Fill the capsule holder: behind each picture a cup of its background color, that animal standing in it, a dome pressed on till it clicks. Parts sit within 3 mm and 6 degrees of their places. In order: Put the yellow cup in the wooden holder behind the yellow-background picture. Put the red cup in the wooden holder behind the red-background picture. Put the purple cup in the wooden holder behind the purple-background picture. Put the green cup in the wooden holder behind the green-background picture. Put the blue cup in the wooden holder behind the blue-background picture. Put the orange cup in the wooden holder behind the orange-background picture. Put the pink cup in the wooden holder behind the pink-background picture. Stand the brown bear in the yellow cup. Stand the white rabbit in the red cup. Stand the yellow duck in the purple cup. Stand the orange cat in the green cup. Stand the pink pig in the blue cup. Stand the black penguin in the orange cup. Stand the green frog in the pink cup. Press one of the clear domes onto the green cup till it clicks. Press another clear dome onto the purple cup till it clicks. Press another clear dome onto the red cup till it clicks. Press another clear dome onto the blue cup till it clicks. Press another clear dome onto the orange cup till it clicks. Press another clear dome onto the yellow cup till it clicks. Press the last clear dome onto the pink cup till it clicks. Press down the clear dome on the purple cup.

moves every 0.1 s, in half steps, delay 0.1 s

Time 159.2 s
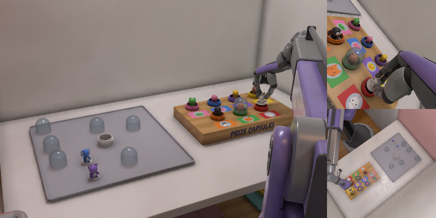C526 R585627542500600500432500573013t515531622i523559622m506558622r492530572l483531564e600575500

Rt501505499m500498500
hold
hold
R502506500i500497499m500498499l501500500
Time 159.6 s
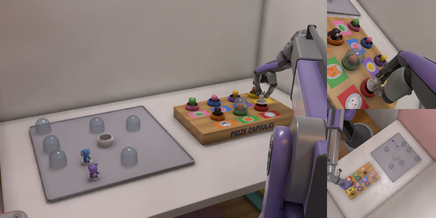C526 R585627542500600500432500573012t515532622i523559622m506558623r492529571l483531563e600575500

R504514501r500500498
R502522501t500505499i500496499m500497499
R500526500t500506498
R500526500
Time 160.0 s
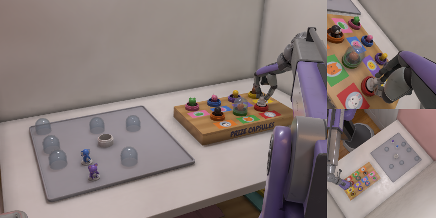C526 R586629543500600500432500573012t515532622i524559622m507558623r492529571l483531563e600577501

R500522500
R500512498
hold
Rt501507498r499500498
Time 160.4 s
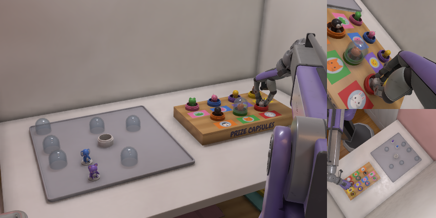C526 R586634543500600500432500573011t515532622i524559622m507557623r492529570l483531563e601581501

Rr499500497l500500499
hold
R498500499498498500500t500503499i500499499m500499499r500500499
R498500499498496500500t499500500i500499500m500499500r500500501l501500501
R500502498500494500500t500499500i500501500m500501500
R500500498500494500500r500500501
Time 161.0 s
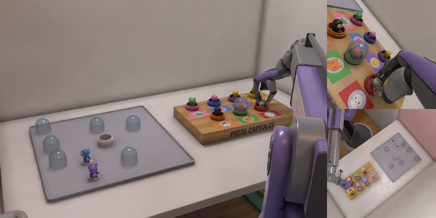C526 R586634543500600500430500572012t515531622i524559622m507557622r492529570l483531562e601581501

R500500498500494500500t500499500i500502500m500502500
R500498498500494500500t500499500m500502500
R500496498500494500500t500495500i500506500m500506500l500500501
R500494498t500490500i500511501m500512501r500501503l500500504
